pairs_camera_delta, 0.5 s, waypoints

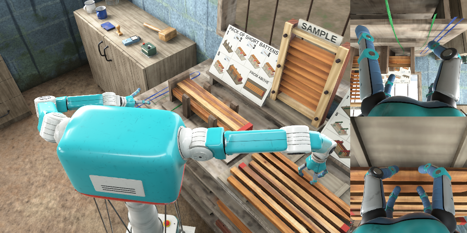R 608 262 1414, 5 69 72, -15 72 -68, 57, tips 0 -35 123, 35 0 123, 0 35 123, -35 0 123. L -184 -60 1706, 65 9 75, -75 20 63, 100, tips 0 57 123, 90 0 114, 0 -57 123, -90 0 114. Base. Camera 2093, -6 -70 -71

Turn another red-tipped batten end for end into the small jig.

R: position x=+1 y=+11 z=+13 rotation rx=+0.0 ry=+0.3 rz=+0.4 grip=+1 thumb thumb_x=+0 thumb_y=+0 thumb_z=+0 index index_x=+0 index_y=+0 index_z=+0 middle middle_x=+0 middle_y=+0 middle_z=+0 ring ring_x=+0 ring_y=+0 ring_z=+0 | L: position x=+1 y=+0 z=+0 grip=-1 thumb thumb_x=+0 thumb_y=+0 thumb_z=+0 index index_x=+4 index_y=+0 index_z=-4 middle middle_x=+0 middle_y=+0 middle_z=+0 ring ring_x=-4 ring_y=+0 ring_z=-3 | base forward=+0 left=+0 turn_left=+0.0
